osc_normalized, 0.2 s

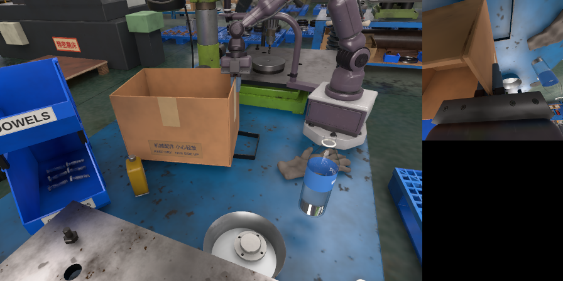R 313 -279 254, 17 9 -98, -45 89 1, 4. Camera 976 161 591, -62 -53 -57, -62 78 -6

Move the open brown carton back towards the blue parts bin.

[0.151, -0.194, 0.001, 0.004, 0.006, -0.083, 1.00]
